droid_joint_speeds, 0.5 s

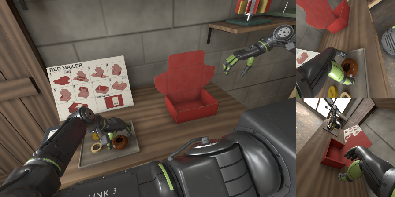R joints 71 61 -47 102 115 -73 -34, 452 -196 1042, 7 25 -96, 26 93 26, 64, tips 15 7 124, 21 86 125, 4 86 125, -12 87 121, -27 85 110. L joints 41 95 -52 107 120 -53 -63, 378 398 879, 8 5 -100, -47 88 1, 86, tips 16 3 125, 23 -99 126, 6 -98 125, -10 -40 66, -21 -39 60. Torso joints 358. Base. Camera -64 351 1379, 80 -17 -57, -26 -96 -8

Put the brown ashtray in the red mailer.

[0.00, 0.00, 0.00, 0.00, 0.00, 0.00, 0.00, 0.34, 0.000, 0.000, 0.000, 0.000, 0.000, 0.000, 0.000, 0.000, 0.000, 0.000, 0.000, 0.000, 0.000, 0.000, 0.000, -0.03, -0.02, -0.04, -0.01, -0.01, 0.06, -0.04, 0.14, 0.000, -0.008, 0.000, 0.000, 0.010, 0.002, 0.000, 0.006, 0.000, 0.000, 0.000, 0.000, 0.000, 0.000, 0.000, 0.000, 0.000, 0.000, 0.000]
